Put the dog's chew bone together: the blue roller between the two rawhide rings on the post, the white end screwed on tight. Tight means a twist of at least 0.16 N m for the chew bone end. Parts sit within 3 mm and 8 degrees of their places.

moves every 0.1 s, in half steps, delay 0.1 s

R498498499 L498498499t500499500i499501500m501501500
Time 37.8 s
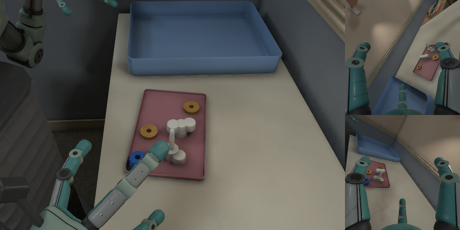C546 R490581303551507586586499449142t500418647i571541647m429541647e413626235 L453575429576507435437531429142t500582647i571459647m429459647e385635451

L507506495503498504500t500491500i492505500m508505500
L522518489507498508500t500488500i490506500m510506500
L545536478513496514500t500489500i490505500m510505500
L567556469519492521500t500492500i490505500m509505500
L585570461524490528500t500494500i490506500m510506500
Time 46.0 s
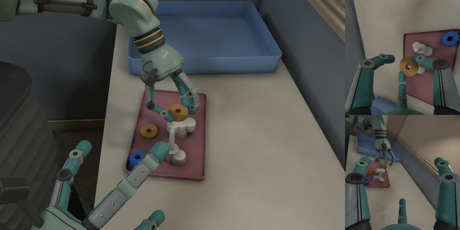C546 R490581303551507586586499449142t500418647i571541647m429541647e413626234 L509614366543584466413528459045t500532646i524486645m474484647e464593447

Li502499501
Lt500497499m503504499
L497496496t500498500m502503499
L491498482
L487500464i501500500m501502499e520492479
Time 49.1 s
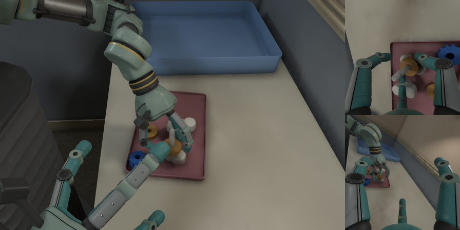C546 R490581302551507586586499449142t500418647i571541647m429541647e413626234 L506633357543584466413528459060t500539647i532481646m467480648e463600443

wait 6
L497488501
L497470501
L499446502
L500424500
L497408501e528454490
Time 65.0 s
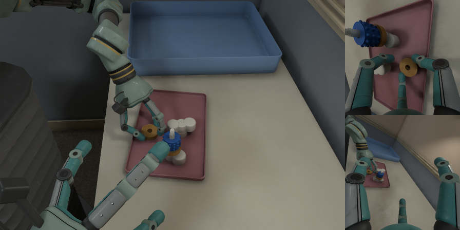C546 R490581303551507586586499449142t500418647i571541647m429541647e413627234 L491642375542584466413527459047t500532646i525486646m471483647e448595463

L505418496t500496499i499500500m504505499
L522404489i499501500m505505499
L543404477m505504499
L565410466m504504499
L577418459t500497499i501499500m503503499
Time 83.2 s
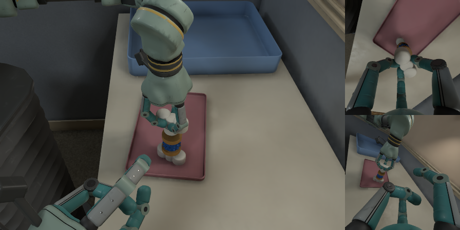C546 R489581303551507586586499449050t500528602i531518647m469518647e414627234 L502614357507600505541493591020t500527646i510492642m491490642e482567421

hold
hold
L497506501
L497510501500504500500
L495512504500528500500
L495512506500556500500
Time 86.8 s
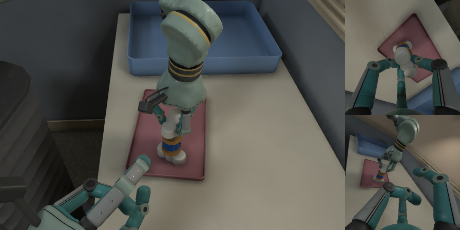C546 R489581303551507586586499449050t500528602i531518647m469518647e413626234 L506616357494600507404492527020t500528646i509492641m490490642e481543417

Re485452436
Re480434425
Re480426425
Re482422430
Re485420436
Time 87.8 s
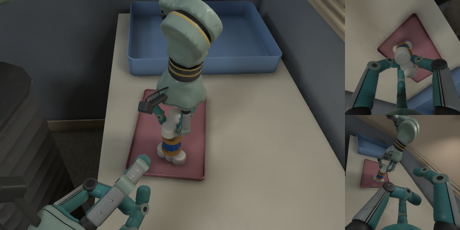C546 R489581303551507586586499449050t500528602i531518647m469518647e407601211 L506616357494600507404492527020t500528646i509492641m490490642e481543417

Re502432474
Re504438479
Re506444485
Re505448487
Re504454488
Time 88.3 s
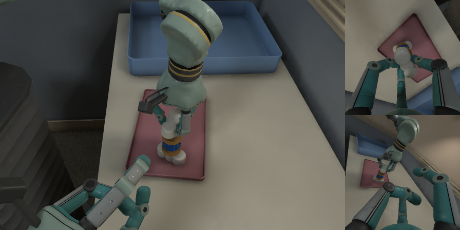C546 R489581302551507586586499449050t500528602i531518647m469518647e407587206 L506616357494600507404492527020t500528646i509492641m490490642e481543417

Re505458491
R498506513504504509500 L498504504
R494518524509508518500 L498494504
R492528537517512529500 L498484504
R491534545520516535500 L498474504498498499500
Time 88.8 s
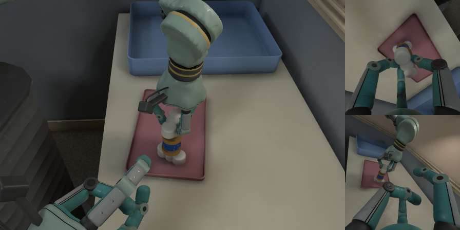C546 R489582304552507585585503448050t500528602i531518647m469518647e409578204 L506616357494600507404492527020t500527646i509492641m490490642e481543417

R489536548521518538500 L497472505498480499500
R486536549520520540500 L498478508498452499500
R487540547519520541500 L500488513500418500500
R490542546521520542500 L501492516500390500500
R490542546521520542500 L499496520500372500500
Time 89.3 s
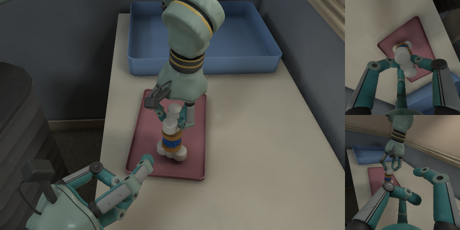C546 R488589312559508581576529442050t500528602i531518647m469518647e418567207 L506613358493600505401492513020t500527646i510492642m490490642e480542419

R489540548522520540500 L497496523500362500500
R489540548522518540500 L494496521500360500500
R489540548522518540500 L492496520500358500500
R489540548522518540500 L489496517498358499500e491536540
R489540548520520540500 L489496517498358499500
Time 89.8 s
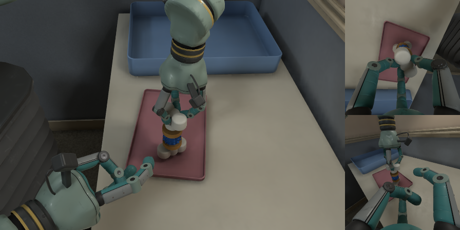C546 R486598322566515573553560440050t500528602i531518647m469518647e429569214 L506612362492600497434492425020t500527646i510492642m490490642e479547426

R489540548520520540500 L487498516500358500500
R489538548522520540500 L486496513500358500500
R489538548522520540500 L487496509500360500500
R490538546522518540500 L486496506500358500500
R489538548522518540500 L487496504500358500500
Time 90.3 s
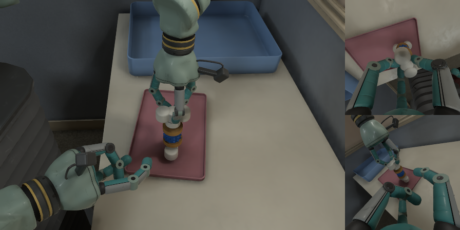C546 R485607331570524567525580446050t500528602i531518647m469518647e439578223 L504612365498600492526493404020t500527646i510492642m490490642e477553434

R490538546522518540500 L487498503500358500500
R490538546522520540500 L489496499498358499500
R492540547522520540500 L490496497498358499500
R496544552522520540500 L493496496498358499500
R503550555521518538500 L494496495500360500500
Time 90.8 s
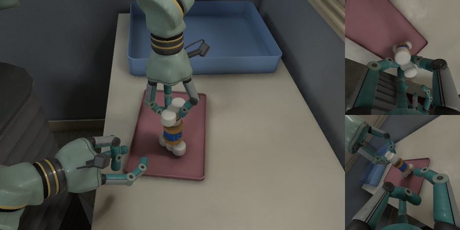C546 R484615340570534562494590458050t500528602i531518647m469518647e446589234 L502612365506600494594492468020t500527646i510492642m490490642e476557436

R515554559518516534500 L498496495500358500500e515528472
R527556561516512526500 L501496494500358500500
R538556558509508518500 L503498495500358500500
R544554554 L505498496500358500500
R544546545503502504500 L506496496500360500500
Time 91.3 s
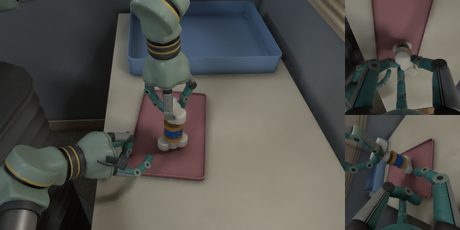C546 R487627352568542560470591471050t500528602i531518647m469518647e450599247 L503612365509600501579492561020t500527646i510492642m490490642e479562431

R539538538 L507496499500360500500
R527524525 L509496500500360500500e509512473
L510496503501360498500e506498483
L509496505501372498500e505498487
R497500501 L506496505501392498500e504506488
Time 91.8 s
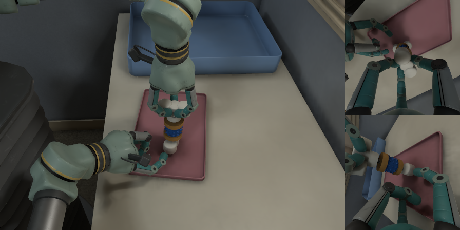C546 R495634359568542560468591472050t500528602i531518647m469518647e452602254 L505613365503600508494492600020t500527646i510492642m490490642e481565426

L504504505500426500500e502518492
L501516503500458500500
L499526502
L498528499500496500500
L496520498500522500500
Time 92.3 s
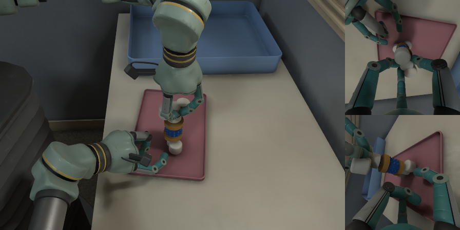C546 R495635359568542560468591472050t500528602i531518647m469518647e452603255 L506615366499600509446492584020t500527646i510492642m490490642e481568425

L492512498500550500500
L489512499500588500500
L488512501500616500500
L486512502500636500500
L485512503502644501500
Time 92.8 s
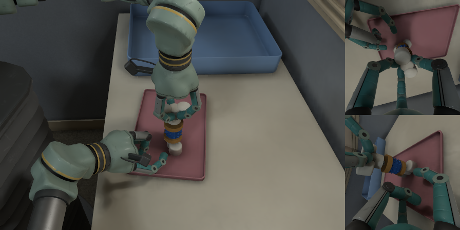C546 R495635359568542560468591472050t500528602i531518647m469518647e452603255 L505616365502600509471492596020t500528646i509492641m490491642e480567426

L486512506502648501500
L487512509502648501500i507514499
L489512512501650503500
L491510513501650503500
L495512513501650503500
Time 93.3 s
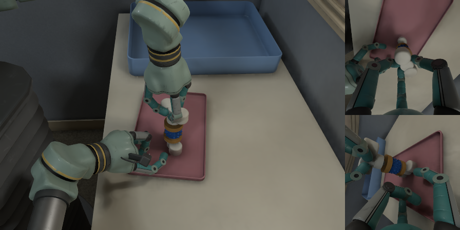C546 R495635359568542560468591472050t500528602i531518647m469518647e452603255 L503616366509600504563491577020t500528646i509492641m490491642e478561432

L497512514502648501500
L500512513502648501500
L503512513502648501500
L505512512502650501500
L506512510502650501500
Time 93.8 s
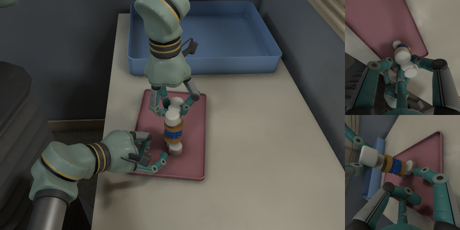C546 R495635359568542560468591472050t500528602i531518647m469518647e452603254 L503616369507600494597492477020t500528646i510492641m490491642e475557438

L508512506502650501500
L509512505502648501500
L510512503502648501500
L512512499502648501500
L511512497502650501500
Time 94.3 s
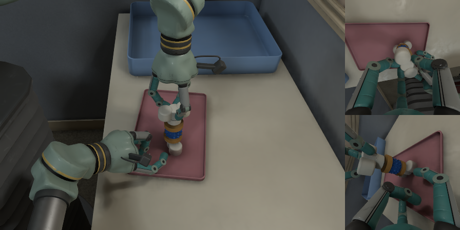C546 R495635359568542560468591472050t500528602i531518647m469518647e452603254 L505617370499600491532492406020t500528646i510492641m490491642e475552438

L510512494502650501500
L506512492500650500500
L505512489500648500500
L504512488500648500500
L502512487503648499500
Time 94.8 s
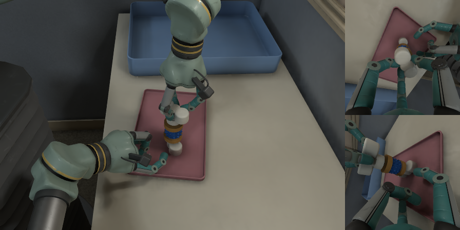C546 R495635359568542560468591472050t500528602i531518647m469518647e452603255 L507617369492600495444492417020t500528646i509492641m490491642e477547432

L497512487503650499500
L496512487501648498500
L495512488500634500500
L493510492500616500500
L494510495502580501500
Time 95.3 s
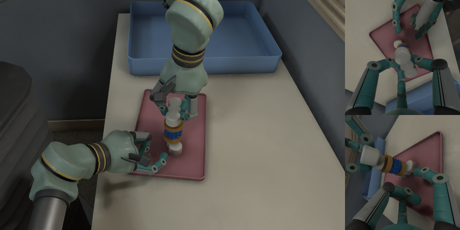C546 R495635359568542560468591472050t500528602i531518647m469518647e452603255 L507617367493600505401492512020t500528646i509492641m490491642e479542425

L495510497500546500500
L496510498500520500500
hold
hold
hold
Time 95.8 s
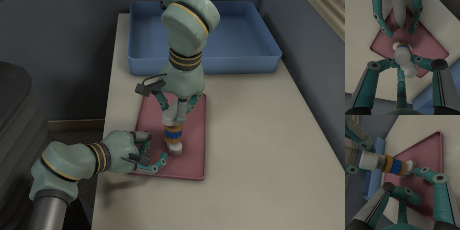C546 R495635359568542560468591472050t500528602i531518647m469518647e452603255 L507617366495600507411492545020t500528646i509492641m490491642e479540423

hold
hold
R501498498
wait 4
L497500501
L497492501500496500500
L498492504500474500500
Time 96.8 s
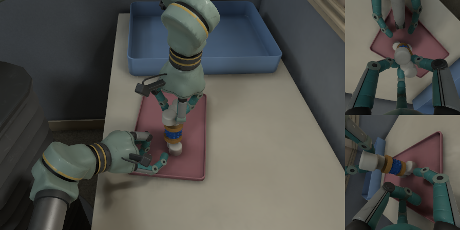C546 R495635359568542560468591472050t500528602i531518647m469518647e452603254 L507617366495600507411492545020t500528646i509492641m490491642e479540423

L500492504500444500500
L501492507500408500500
L500492509500382500500
L499494511500364500500
L498496513500358500500
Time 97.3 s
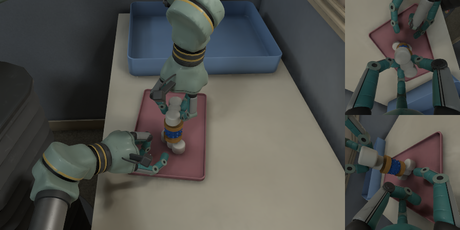C546 R495635359568542560468591472050t500528602i531518647m469518647e452603254 L507616367492600505400492505020t500528646i510492642m490491642e478541425

L495496513500354500500
L492496512500354500500
L488496510500354500500
L487496507500354500500
L486496506500354500500
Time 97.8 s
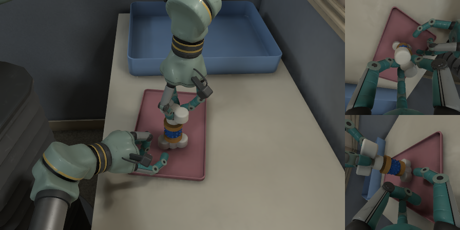C546 R495635359568542560468591472050t500528602i531518647m469518647e452603254 L506616370492600495450492414020t500528646i510492642m490491642e477546432

L487498504500352500500
L484496501500352500500
L485496499500352500500
L485496494500354500500
L486496493500354500500
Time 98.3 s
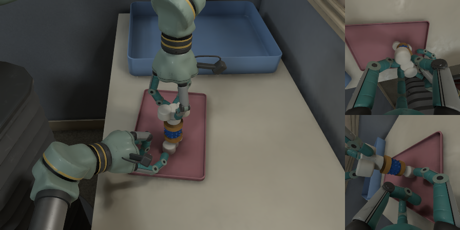C546 R495635359568542560468591472050t500528602i531518647m469518647e452603254 L504616370500600491547492412020t500528646i510492642m490491642e474551439

L488496489500354500500
L490496488500352500500
L491496487500352500500
L494496486500352500500
L497496485500354500500
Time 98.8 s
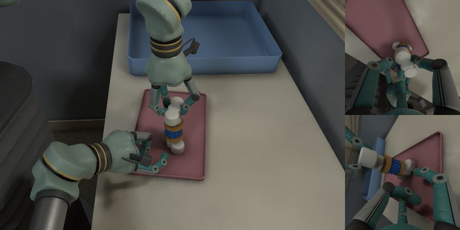C546 R495635359568542560468591472050t500528602i531518647m469518647e452603254 L503616369507600495598492483020t500528646i510492642m490491642e475555438

L498496486500354500500
L500496487500354500500
L504496488500352500500
L505496489501352498500
L507496490501352498500
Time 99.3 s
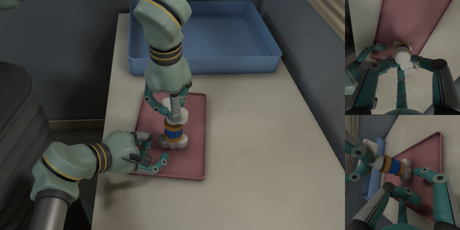C546 R495635359568542560468591472050t500528602i531518647m469518647e452603254 L503616367507600504558493581020t500528646i510492642m490491642e478559432

L509496491501354498500
L509496496500356500500
L508496497500372500500
L507498499500394500500e506536480
L504506500500430500500
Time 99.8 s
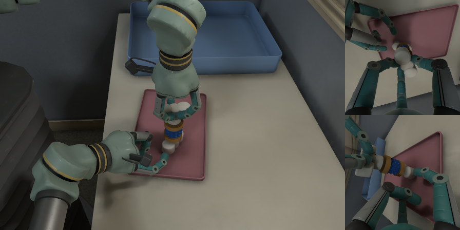C546 R495635359568542560468591472050t500528602i531518647m469518647e452603254 L505616366502600509473492596020t500528646i510492642m490491642e480564426

L500514500500468500500
L496514500501514498500
L491512500501554498500
L488512501500592500500
L487512503502620501500
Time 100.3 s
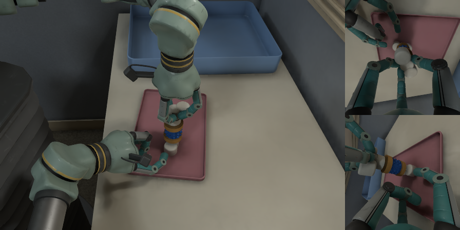C546 R495634359568542560468591472050t500528602i531518647m469518647e452603254 L505617365501600509459492591020t500528646i510492641m490491642e481567425

L487512504502638501500
L486512506502646501500
L487512509501650503500
L487512512501650503500
L489512512501650503500
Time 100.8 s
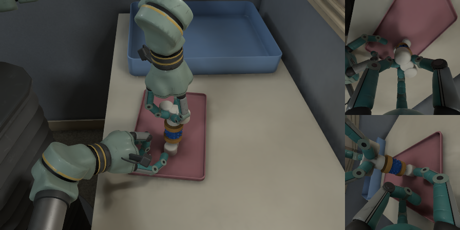C546 R495635359568542560468591472050t500528602i531518647m469518647e452603254 L503617366508600505549492587020t500528646i510492641m490491642e479562430

L491512513502650501500
L493512514502650501500
L497512514502650501500
L499512515501650503500
L502512514502650501500
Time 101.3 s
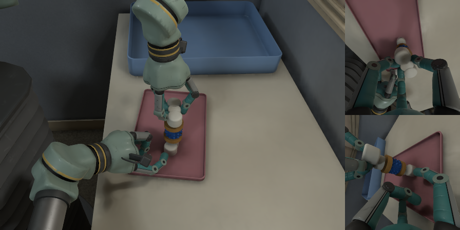C546 R495635359568542560468591472050t500528602i531518647m469518647e452603254 L503617368509600496600491504020t500528646i510492641m490491642e476558437

L505512512502650501500
L508512511502650501500
L510512507502650501500
L511512505502650501500
L510512503502650501500
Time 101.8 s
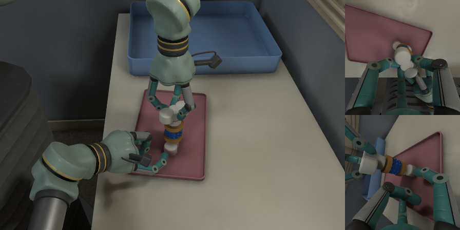C546 R495635359568542560468591472050t500528602i531518647m469518647e452603254 L504617370501600491556492418020t500528646i510492641m490491642e474553439

L509512500500650500500
L510512498500648500500
L509512496500648500500
L506512492503650499500
L505512489503650499500
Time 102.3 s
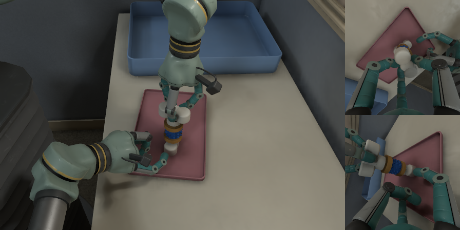C546 R495635359568542560468591472050t500528602i531518647m469518647e452603254 L506617370493600494460492409020t500528646i510492641m490491642e476549435

L504512488503650499500
L502512487500650500500
L497512487500650500500
L495512488500646500500
L494512490502632501500
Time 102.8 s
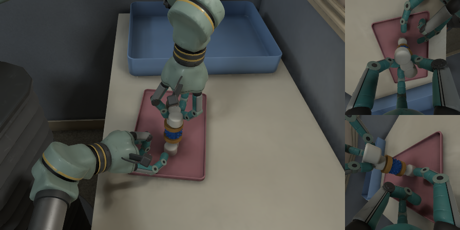C546 R495635359568542560468591472050t500528602i531518647m469518647e452603254 L507617368492600503401492486020t500528646i510492641m490491642e478544427

L493512492502610501500
L494510495500574500500
hold
hold
hold
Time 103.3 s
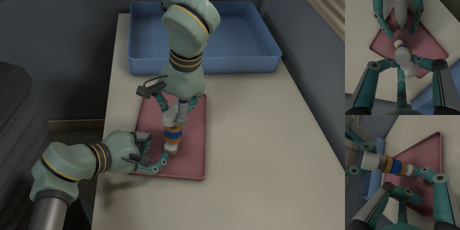C546 R495635359568542560468591472050t500528602i531518647m469518647e452603254 L507617366495600507410492543020t500528646i509492641m490491642e479540423

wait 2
L497500501
L497492501500498500500
L498492504500476500500
L500492504500446500500
L501492507499410497500
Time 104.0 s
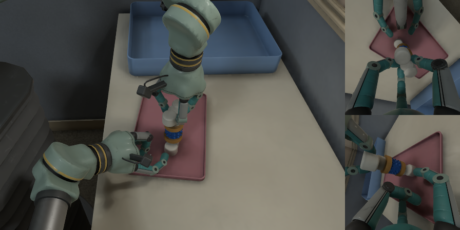C546 R495635359568542560468591472050t500528602i531518647m469518647e452603254 L507617366494600507409492541020t500528646i510492642m490491642e479540423

L500494509501384498500
L498494513500366500500
L498496513500360500500
L495496513500356500500
L493496510500356500500
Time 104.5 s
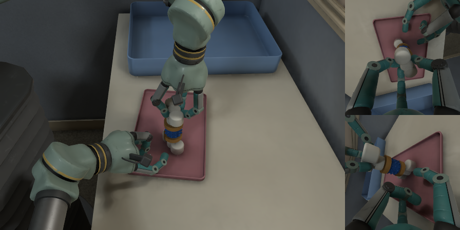C546 R495635359568542560468591472050t500528602i531518647m469518647e452603254 L507617368491600502406492467020t500528646i510492642m490491642e478543427

L490496511500356500500
L487496507498356499500
L486496506498356499500
L485498503500356500500
L486496502500356500500
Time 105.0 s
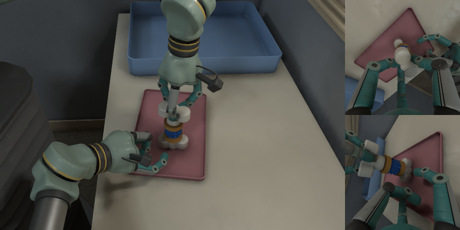C546 R495635359568542560468591472050t500528602i531518647m469518647e452603254 L506617370495600493486492401020t500528646i510492642m490491642e476548435

L485496499500356500500
L486496497500356500500
L486496493500356500500
L487496491500356500500
L488496487500356500500
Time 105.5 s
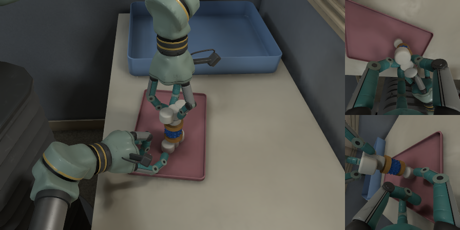C546 R495635359568542560468591472050t500528602i531518647m469518647e452603254 L504617370502600492568492427020t500528646i510492642m490491642e474552439

L491496487500356500500
L494496486500356500500
L496496487500356500500
L498496486498356499500
L500496487500356500500
